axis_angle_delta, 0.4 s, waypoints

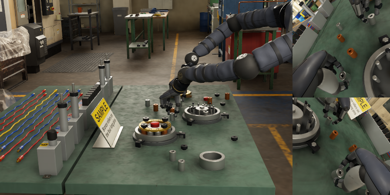R 552 -329 884, 0 0 -100, 77 64 0, 14, tips 15 25 124, 15 65 126, 6 44 74, -10 41 66, -21 39 60. L 610 -116 884, 0 0 -100, -64 77 0, 15, tips 15 -25 124, 16 -67 125, 7 -44 74, -10 -40 66, -22 -40 59. Base. Camera 753 1590 1435, -2 -96 -27, -100 2 -3

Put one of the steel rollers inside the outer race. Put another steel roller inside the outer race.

right position: 0.0 0.0 -0.1; gripper: 0.0; thumb: 0.1 0.6 -0.1; index: 0.1 -0.8 -0.2; middle: 0.0 0.0 0.0; ring: 0.0 0.0 0.0; little: 0.0 0.0 0.0
left position: 0.0 0.1 -0.1; rotation: 0.57 -0.82 0.10 0.1; gripper: 0.8; thumb: 0.0 -0.4 0.0; index: 0.0 0.6 0.0; middle: 0.0 0.0 0.0; ring: 0.0 0.0 0.0; little: 0.0 0.0 -0.1
